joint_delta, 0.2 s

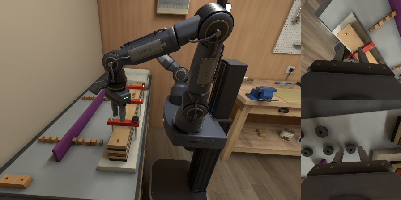R joints 14 49 -14 72 -10 52 73, 547 -406 45, 0 0 -100, -100 0 0, 46. L joints -5 6 -10 106 -21 67 49, 389 297 250, 0 0 -100, 72 -69 0, 42. Torso joints 586. Base. Camera 255 778 590, 2 -88 -47, -100 -4 4

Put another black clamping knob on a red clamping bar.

R503510500501501488499500 L500500500500500500500500
